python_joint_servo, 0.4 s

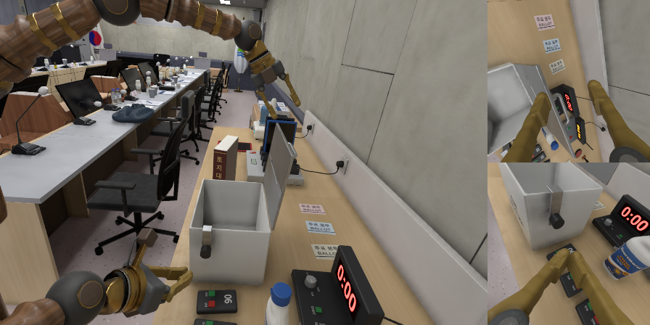R joints 62 12 86 84 -156 -23 44, 510 153 168, 44 75 -50, 86 -51 0, 0. L joints 128 19 -24 48 26 -45 -121, 670 527 457, 56 9 -82, 81 13 57, 56. Torso joints 493. Camera 652 -217 607, -10 91 -41, 99 15 8
right.servo_j([1.076, 0.207, 1.506, 1.460, -2.723, -0.409, 0.771])
right.gripper.move(0.000)
left.servo_j([2.237, 0.339, -0.418, 0.846, 0.449, -0.793, -2.108])
left.gripper.move(0.056)
torso.move(0.493)

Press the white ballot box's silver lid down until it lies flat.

right.servo_j([1.076, 0.207, 1.505, 1.460, -2.722, -0.409, 0.771])
left.servo_j([2.231, 0.342, -0.405, 0.882, 0.453, -0.751, -2.124])
